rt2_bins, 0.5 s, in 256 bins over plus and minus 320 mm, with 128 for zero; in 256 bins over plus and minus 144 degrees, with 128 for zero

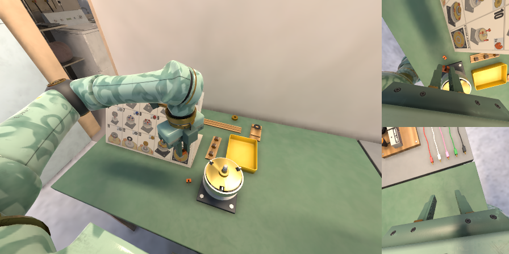R 368 -458 183, 1 -43 -91, -100 2 -2, 46. L 378 139 180, 1 2 -100, 87 -50 0, 17. Base. Camera 149 28 521, 67 25 -70, 35 -94 0

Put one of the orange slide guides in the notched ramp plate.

0 128 128 128 128 128 128 148 138 96 123 128 128 132 255 128 128 128
